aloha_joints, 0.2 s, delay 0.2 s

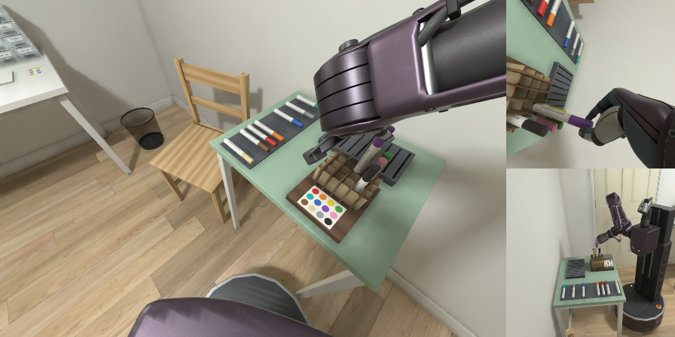R joints 159 13 -133 132 85 -77 68, 417 -127 204, 19 -76 -62, 97 23 1, 5, tips 13 27 104, 13 51 105, 6 37 54, -8 36 48, -19 35 44. Torso joints 495. Base. Camera 122 20 409, 59 17 -79, 28 -96 0
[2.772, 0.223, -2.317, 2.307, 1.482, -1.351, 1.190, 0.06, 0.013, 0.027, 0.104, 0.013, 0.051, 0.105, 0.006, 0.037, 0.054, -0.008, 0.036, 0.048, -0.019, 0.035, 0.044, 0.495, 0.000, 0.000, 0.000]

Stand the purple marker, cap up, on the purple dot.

[2.754, 0.237, -2.324, 2.316, 1.467, -1.337, 1.195, 0.00, 0.014, 0.033, 0.103, 0.013, 0.045, 0.103, 0.006, 0.037, 0.054, -0.008, 0.036, 0.048, -0.018, 0.035, 0.044, 0.495, 0.000, 0.000, 0.000]
